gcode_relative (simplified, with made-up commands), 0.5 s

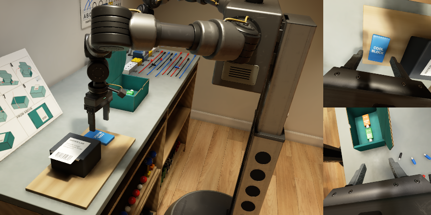R 570 -237 171, -2 46 -89, 100 3 -1, 66. L 494 326 82, 0 0 -100, 10 99 0, 78. Base. Camera 49 1160 663, 22 -85 -47, -95 -29 8

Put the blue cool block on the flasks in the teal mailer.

T2 G91 G1 X-0.9 Y3.9 Z-10.8 A-0.1 B0.0 C-0.8 S78.1
